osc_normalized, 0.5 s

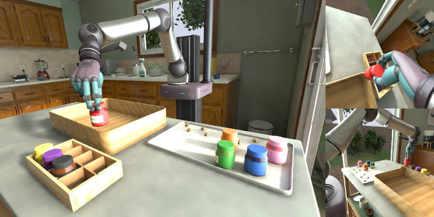R 729 98 182, -1 0 -100, 75 67 -1, 37, tips 15 20 124, 24 72 125, 6 73 125, -10 43 56, -22 42 51. Base. Camera 1013 546 298, -78 -56 -27, -57 82 -5

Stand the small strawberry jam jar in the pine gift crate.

[0.310, -0.151, -0.343, 0.009, 0.004, 0.050, 0.54, -0.001, -0.021, 0.009, 0.003, 0.006, 0.002, 0.001, 0.012, 0.001, 0.000, 0.000, 0.000, 0.000, 0.000, 0.000, 0.000, 0.000, 0.000]
